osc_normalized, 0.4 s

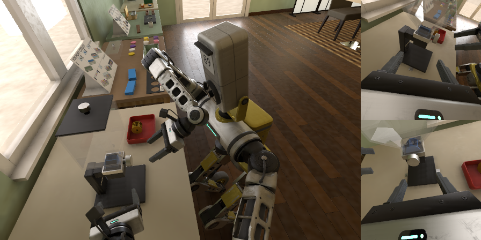R 363 8 179, 81 -16 -56, -19 -98 0, 75. L 505 148 187, -1 -90 -43, -100 1 0, 86. Base. Camera 399 444 700, -25 -69 -68, -92 39 -7

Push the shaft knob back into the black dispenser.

done
